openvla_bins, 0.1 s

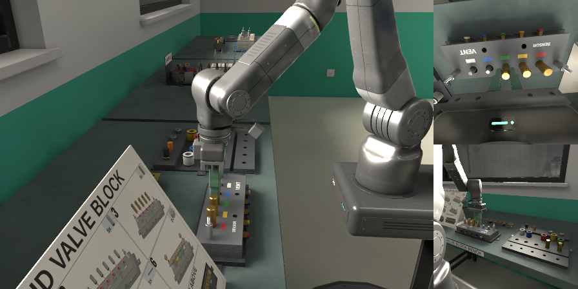R -3 99 823, 0 92 39, -10 39 -92, 17. Base. Camera 1316, -1 -92 -40

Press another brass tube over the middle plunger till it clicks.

128 131 129 128 128 128 1 128 128 128
